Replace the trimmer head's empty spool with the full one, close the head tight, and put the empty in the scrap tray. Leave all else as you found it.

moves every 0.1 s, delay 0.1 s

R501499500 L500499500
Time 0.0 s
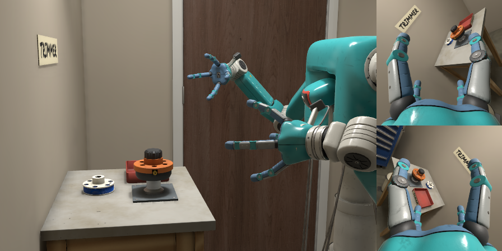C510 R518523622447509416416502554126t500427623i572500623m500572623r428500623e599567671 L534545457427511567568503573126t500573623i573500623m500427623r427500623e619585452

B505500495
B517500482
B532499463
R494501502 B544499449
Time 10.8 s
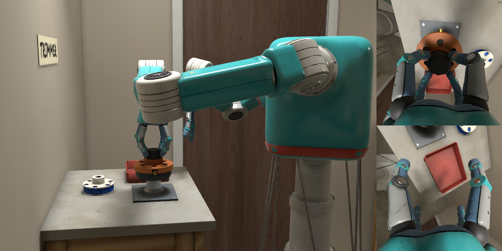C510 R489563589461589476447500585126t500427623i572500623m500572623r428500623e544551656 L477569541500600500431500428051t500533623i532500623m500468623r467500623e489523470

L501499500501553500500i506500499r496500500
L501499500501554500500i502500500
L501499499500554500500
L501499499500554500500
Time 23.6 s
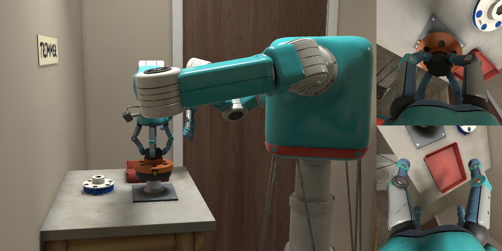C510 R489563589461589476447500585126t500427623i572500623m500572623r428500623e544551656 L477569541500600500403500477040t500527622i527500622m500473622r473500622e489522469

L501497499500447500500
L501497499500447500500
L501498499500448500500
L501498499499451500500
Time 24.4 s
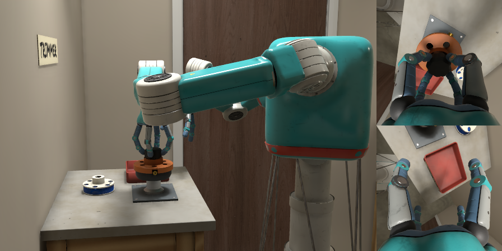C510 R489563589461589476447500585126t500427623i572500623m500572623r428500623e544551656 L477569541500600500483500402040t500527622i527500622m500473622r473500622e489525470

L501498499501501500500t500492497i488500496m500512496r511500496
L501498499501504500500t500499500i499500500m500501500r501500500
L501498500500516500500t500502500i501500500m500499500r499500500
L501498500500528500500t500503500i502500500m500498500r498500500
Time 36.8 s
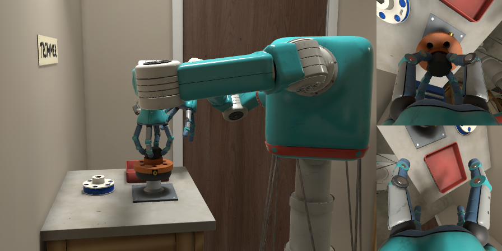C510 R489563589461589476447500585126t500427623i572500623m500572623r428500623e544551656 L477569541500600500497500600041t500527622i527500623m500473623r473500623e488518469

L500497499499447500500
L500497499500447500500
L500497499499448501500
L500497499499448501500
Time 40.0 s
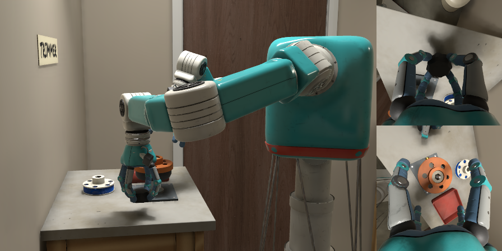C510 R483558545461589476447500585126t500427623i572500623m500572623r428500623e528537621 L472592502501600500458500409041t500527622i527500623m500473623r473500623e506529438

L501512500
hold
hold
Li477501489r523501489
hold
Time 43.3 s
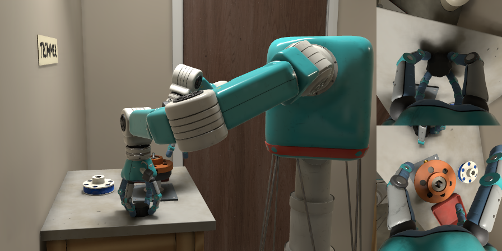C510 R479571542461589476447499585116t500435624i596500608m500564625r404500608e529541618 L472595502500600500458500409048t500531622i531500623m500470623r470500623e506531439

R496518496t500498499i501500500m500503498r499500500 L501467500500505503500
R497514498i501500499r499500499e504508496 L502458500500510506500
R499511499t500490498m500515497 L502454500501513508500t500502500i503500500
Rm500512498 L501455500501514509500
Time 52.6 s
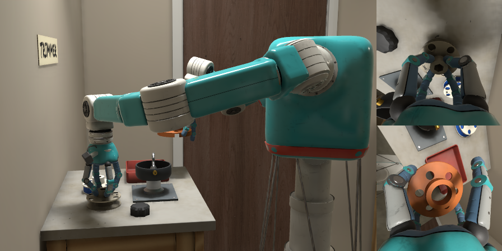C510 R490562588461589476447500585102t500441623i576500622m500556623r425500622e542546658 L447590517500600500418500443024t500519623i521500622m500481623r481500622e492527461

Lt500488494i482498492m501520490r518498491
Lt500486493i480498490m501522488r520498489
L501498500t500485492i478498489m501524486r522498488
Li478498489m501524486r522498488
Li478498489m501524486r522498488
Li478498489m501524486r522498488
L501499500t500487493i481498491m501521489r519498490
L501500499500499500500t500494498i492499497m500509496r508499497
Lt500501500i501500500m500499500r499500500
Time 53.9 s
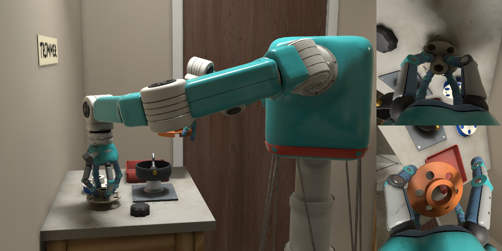C510 R490562588461589476447500585102t500441623i576500622m500556623r425500622e542546658 L447589517501600500418501442031t500522623i524500623m500478623r477500623e492527461

L498470508t500516500i515500500m500483500r484500500
L495463518i512500500
L492467531
L489478541m500496500r496500500
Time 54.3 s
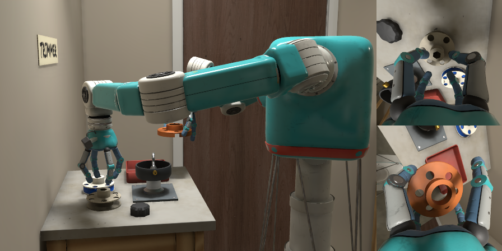C510 R490562588461589476447500585102t500441623i576500622m500556623r425500622e542546658 L445577523500600500418500442059t500537623i537500623m500464623r464500623e489521467

L488490545
L488499545
L490503535500501501500
L494503523
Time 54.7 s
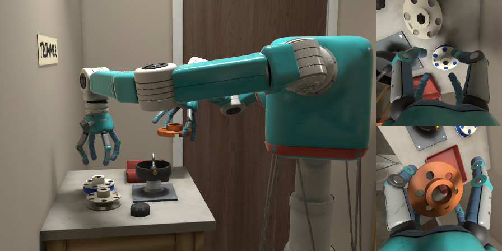C510 R490562588461589476447500585102t500441623i576500622m500556623r425500622e542546658 L440574542501600500418501442063t500538623i538500623m500462623r462500623e486520488

L497501512
L499500506
hold
hold
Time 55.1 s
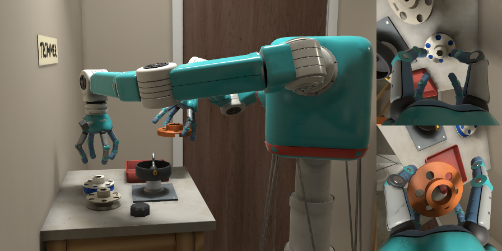C510 R490562588461589476447500585102t500441623i576500622m500556623r425500622e542546658 L438575547500600500418500443063t500538623i538500623m500462623r462500623e486520493

hold
L500506499t500496500i495500500m500505500r504500500
L499515499
L500523498t500496500
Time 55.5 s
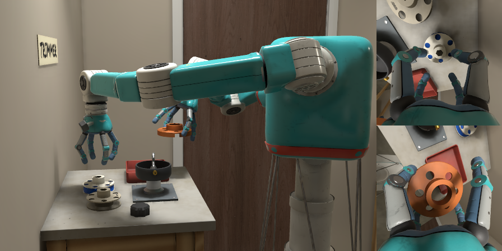C510 R490562588461589476447500585102t500441623i576500622m500556623r425500622e542546658 L438578547500600500418500443060t500537623i537500623m500463623r463500623e487521493

L500525498t500496500i496500500m500505500r504500500
L500522499t500496500i496500500m500505500r504500500
L501516500t500496500i496500500m500505500r504500500
L501508500t500496500i496500500m500505500r504500500
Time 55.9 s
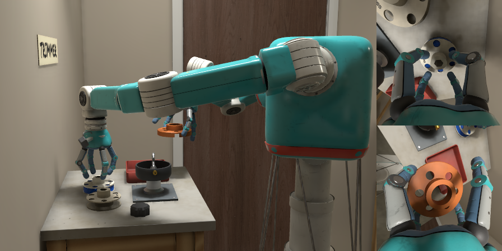C510 R490562588461589476447500585102t500441623i576500622m500556623r425500622e542546658 L437589547500600500418500443048t500531623i531500623m500470623r468500623e488526495

Lt500496500i496500500m500505500r504500500
Lt500496500i496500500m500505500r504500500
Lt500496500i496500500m500505500r504500500
Lt500496500i496500500m500505500r504500500
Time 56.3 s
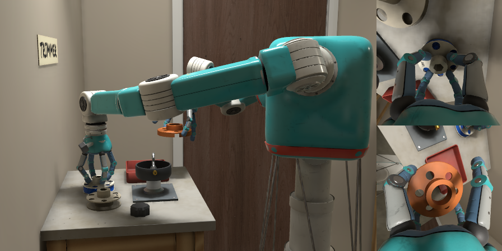C510 R490562588461589476447500585102t500441623i576500622m500556623r425500622e542546658 L437590546500600500418500443038t500526623i527500623m500475623r472500623e488527495

Lt500496500i496500500m500505500r504500500
Lt500496500i496500500m500505500r504500500
Lt500496500i496500500m500505500r504500500
Lt500496500i496500500m500505500r504500500
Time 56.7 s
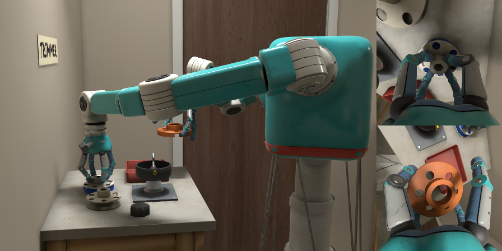C510 R490562588461589476447500585102t500441623i576500622m500556623r425500622e542546658 L437590546500600500418500443029t500522623i524500623m500479623r476500623e488527495

Lt500498500i496500500m500501500r504500500
Lt500501500i501500500r504500500
Li501500500m500500499r502500500
Lt500493497i490500496m500511495r508500497
Lt500487495i481500492m500520491r516500492
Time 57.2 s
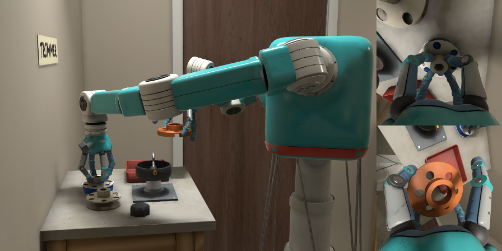C510 R490562588461589476447500585102t500441623i576500622m500556623r425500622e542546658 L437589546500600500418500443027t500522623i523500623m500481623r480500623e488527495

Lt500487495i481500492m500519491r516500492
Lt500488495r516500492
hold
hold
L501490500
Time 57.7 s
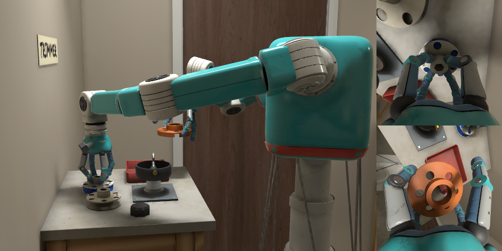C510 R490562588461589476447500585102t500441623i576500622m500556623r425500622e542546658 L437590546500600500418500443024t500520623i521500623m500482623r481500622e488527495

L501481500500499500500
L501469500500498500500
L501460500500497500500
L501453499500496500500t500487494m500519490r516500492
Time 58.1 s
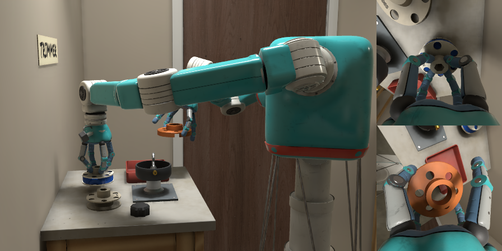C510 R490562588461589476447500585102t500441623i576500622m500556623r425500622e542546658 L437575546500600500420500440024t500520623i521500623m500482623r481500622e486521493

L503449499500496500500t500486493i480500490m499521488r518500490
L510450499500496500500t500484492i478500488m499524487r521500489
L520455497500495500500t500483491i477500487m499524486r521500488
L532465495500495500500m499524486
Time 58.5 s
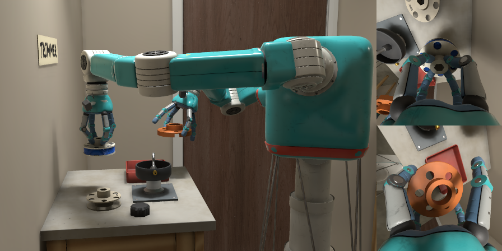C510 R490562588461589476447500585102t500441623i576500622m500556623r425500622e542546658 L443555546500600500425500434024t500520623i521500622m500482623r481500622e485511488

L542477494500495500500i477500488m499524486
L548488493500496500500
L550495493500496499500e503498474
L550500493499496499500e503498479
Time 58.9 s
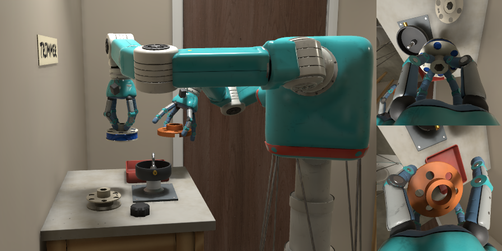C510 R490562588461589476447500585102t500441623i576500622m500556623r425500622e542546658 L464551543499600500429500429024t500520622i521500622m500482623r481500622e486509476

L548504494499496499500e503500483
L536512496500496499500e503508487
L522520497500497499500e502512493
L510522499500498500500
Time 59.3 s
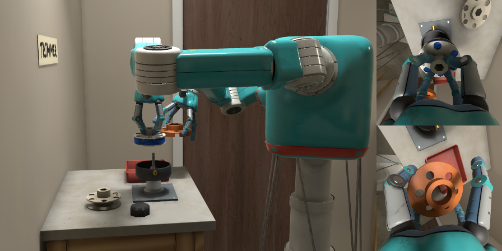C510 R490562588461589476447500585102t500441623i576500622m500556623r425500622e542546658 L477556541500600500432500426024t500520622i521500622m500482623r481500622e487512470

L503519500500498500500
L501509500
hold
L501499500m499524486r521500489
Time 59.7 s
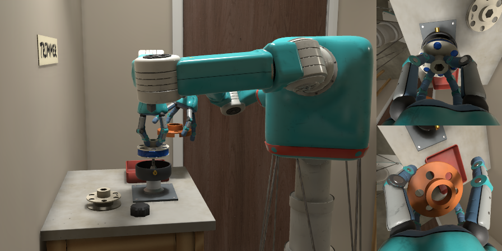C510 R490562588461589476447500585102t500441623i576500622m500556623r425500622e542546658 L477562541500600500434500425024t500520622i521500622m500482623r481500622e488515470

Lm499524486
Lm499524486
Lm499524486
L501499500m499525486
L501501500m498525486
L501503499m498525486
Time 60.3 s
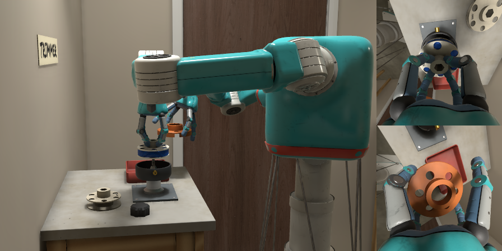C510 R490562588461589476447500585102t500441623i576500622m500556623r425500622e542546658 L477563542500600500434500425024t500520622i521500622m500482623r481500622e488515470

L501504499500499500500m498524486
Rt500519500i499500500m500469498 L501504499m498525486
L501504500m498525486
L501503500m498525486r520500490
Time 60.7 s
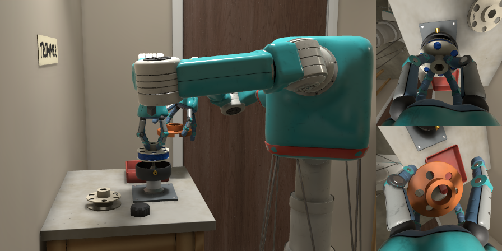C510 R490562588461589476447500585103t500440623i576500622m500556623r425500622e542546658 L477565541500600500434500425024t500520622i521500622m500482623r481500622e488516470

L501503500m498525486
L501504500m498525485
L501504500m498525485
L501503500m498525485
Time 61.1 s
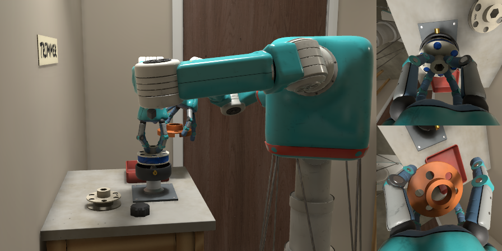C510 R490562588461589476447500585102t500440623i575500622m500556623r425500622e542546658 L477567541500600500434500425024t500520622i521500622m500482623r481500622e488517470

L501503500m498525485
L501504500m498525485
L501504499m498525485
L501503499m498525485
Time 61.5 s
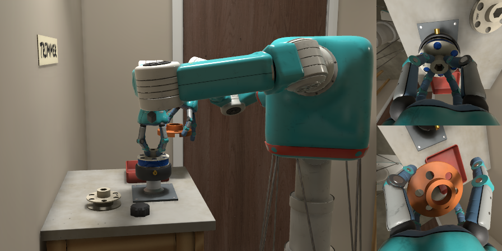C510 R490562588461589476447500585103t500440623i575500622m500556623r425500622e542546658 L477570541500600500434500425024t500520622i521500622m500482623r481500622e488519470

L501503500m498525485
L501504500m498525485
L501504500m498525485
L501504500m498525485
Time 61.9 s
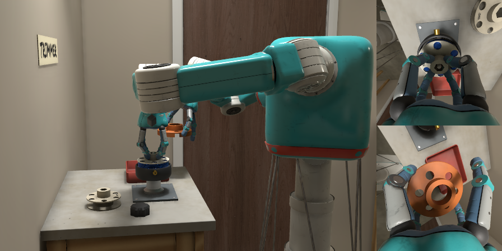C510 R490562588461589476447500585103t500440623i575500622m500556623r425500622e542546658 L477572541500600500434500425024t500520622i521500622m500482623r481500622e488520470

L501503500m497525485
L501503500m497525485
L501503500m497525485
L501504500m497525485
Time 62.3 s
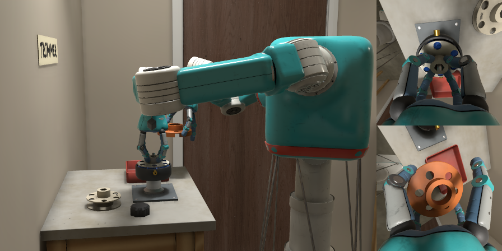C510 R490562588461589476447500585103t500440623i575500622m500556623r425500622e542546658 L477574541500600500434500425024t500520622i521500622m500482623r481500622e489521470

L501504500m497525485
L501502500m497525485
L501498500m497525486
Lm497525486
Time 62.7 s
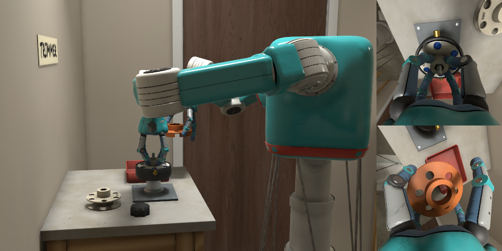C510 R490562588461589476447500585103t500440623i575500622m500556623r425500622e542546658 L477575541500600500434500425024t500520622i521500622m500482623r481500622e489522470

Lm497525485
Lm497525485
Lm497525485
Lm497525485
L501499500t500485492i480500490m498522488r517500491
Lt500494497i491500497m499510496r507500497
L501499500500499500500t500501500i501500500m500499500r499500500
Lt500502500i502500500m500498500r498500500
L501498500500500500500t500503500i503500500m500497500r497500500
L501491500500501500500t500503500i503500500m500496500r496500500
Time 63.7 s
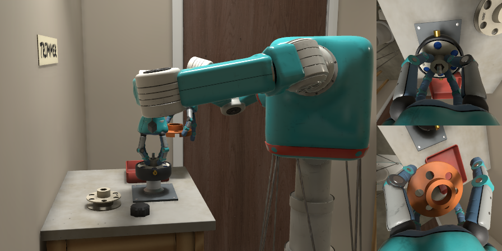C510 R490562588461589476447500585103t500440623i575500622m500556623r425500622e542546658 L477575541500600500435500424029t500523623i523500623m500480623r479500622e489522470

R501498499 L501481499t500511500i510500500m500487500r489500500
R499498492 L500471494501499502500t500518500i518500500m500480500r482500500
R496497481 L499466487502498504500t500518500i518500500m500480500r481500500
R492496467 L498473475503496507500t500512500
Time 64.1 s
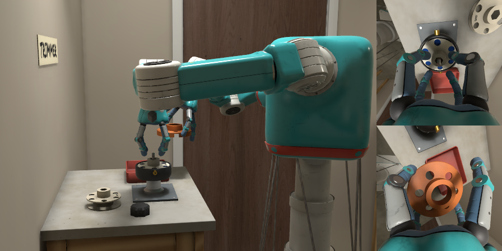C510 R489562584461589476447500585103t500440623i575500622m500556623r425500622e540545655 L477564539497600501436499424061t500538623i537500623m500464623r464500623e489516466

R490495456 L498486465505493511500m500492500r492500500
R489495451e480492458 L497499460506491511500
R488495450e483492455 L497507460505491509500
R487495450e485489455 L496517462501492502500
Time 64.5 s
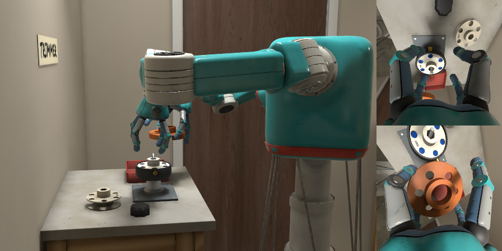C510 R483561561461589477447500585102t500440623i575500622m500556624r425500622e531542637 L475564521481598507447496415073t500543623i543500623m500457623r457500623e497513447

R487495450e488487455 L495526463498493493500
R489498454e492489458 L495532465496493489500
R491503460 L495533467496493489500
R494513474 L497527474497495491500
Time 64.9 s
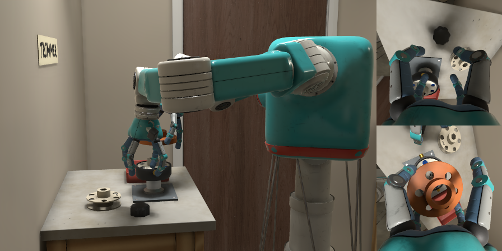C510 R478562542461589477447499585102t500440623i575500622m500556624r425500622e527536619 L473578505496600501456499410073t500543623i543500623m500456623r456500623e503517439

R497522489 L498518482498496494500
R500524498 L500509491499498497500
R501521501
R501512500
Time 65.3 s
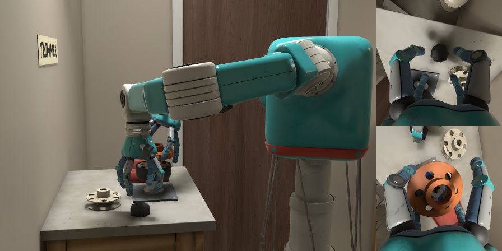C510 R478572540461589476447499585102t500440623i575500622m500556624r425500622e529540617 L472582502500600500458500409073t500543623i543500623m500456623r456500623e504518437

hold
hold
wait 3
R501500500
R501503500
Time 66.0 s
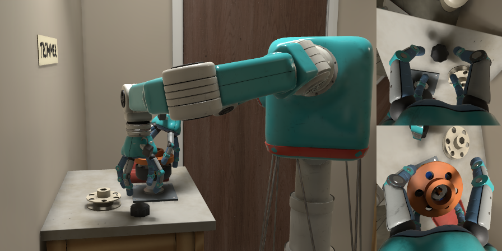C510 R478572540461589476447499585102t500440623i575500622m500556624r425500622e529541617 L472582502500600500458500409073t500543623i543500623m500456623r456500623e504518437

R501504500
R501503500
R501503500
R501505500
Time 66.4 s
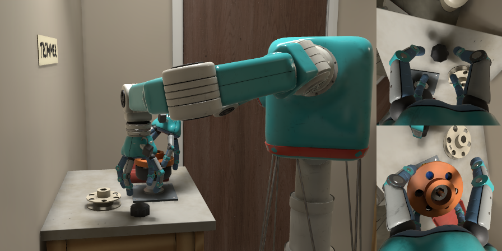C510 R478574540461589476447499585103t500440623i575500622m500556623r425500622e530541617 L472582502500600500458500409073t500543623i543500623m500456623r456500623e504518437

R501498500
hold
hold
hold
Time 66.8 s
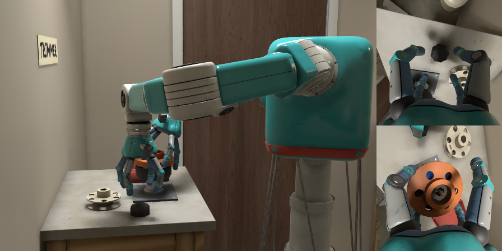C510 R478574540461589476447499585102t500440623i575500622m500556624r425500622e530541617 L472582502500600500458500409073t500543623i543500623m500456623r456500623e504518437

hold
hold
R500498500500501498500
R500497500501501496500
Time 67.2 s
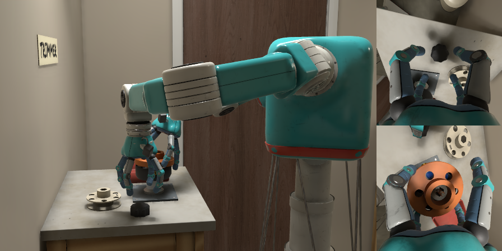C510 R478574540461589476447500585102t500440623i575500622m500556624r425500622e530541617 L472582502500600500458500409073t500543623i543500623m500456623r456500623e504518437

R499497500501501496500
R499497500501501496500
R500498500
hold
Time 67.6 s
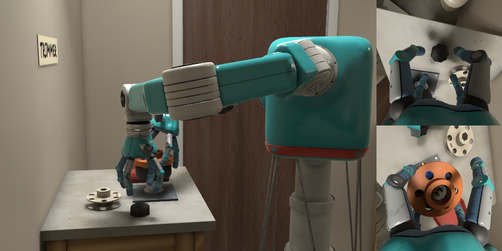C510 R477573541467592478449502586102t500440623i575500622m500556624r425500622e529539615 L472582502500600500458500409073t500543623i543500623m500456623r456500623e504518437

R500499500501500500500
hold
hold
hold
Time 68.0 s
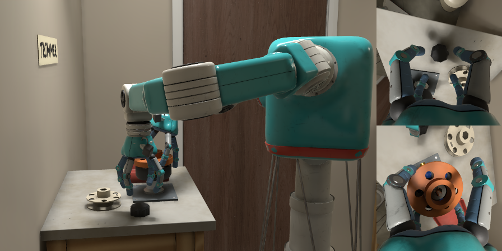C510 R477574541467592479449501586102t500440623i575500622m500556624r425500622e529539614 L472582502500600500458500409073t500543623i543500623m500456623r456500623e504518437

R502499500499500501500
R502501500499501502500
R502503500499501502500
R501504500498500502500
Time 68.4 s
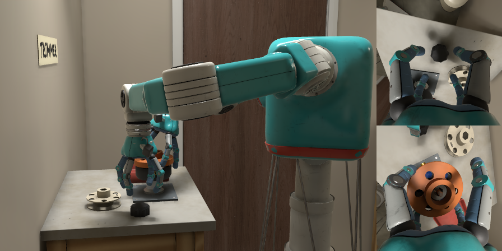C510 R477575541465591478449501586102t500440623i575500622m500556624r425500622e529540615 L472582502500600500458500409073t500543623i543500623m500456623r456500623e504518437

R501504500498500502500
R501504500
R501503500
R501504500
